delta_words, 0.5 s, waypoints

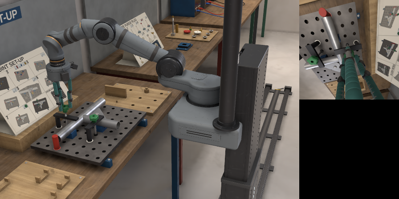R -410 766 1499, 0 100 0, -100 0 -10, 37. Base. Camera 917, -2 45 89, 100 4 0

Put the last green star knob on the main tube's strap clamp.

R left 1 down 7 near 2 tipaway 0 close 10 B500500500
